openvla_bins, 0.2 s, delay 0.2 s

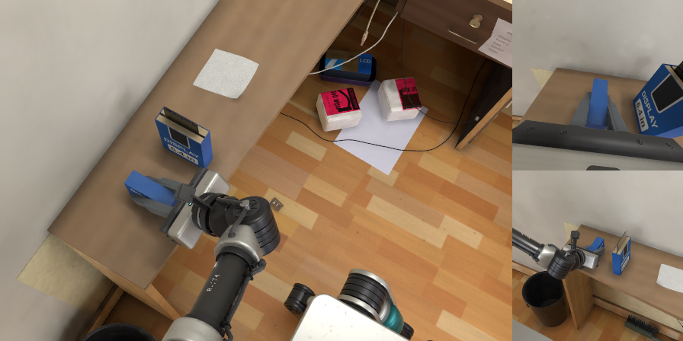R -204 38 987, -73 -17 66, 49 -80 34, 30. Camera 1625, 3 -37 -93

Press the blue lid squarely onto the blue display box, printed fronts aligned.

132 111 101 128 128 128 47
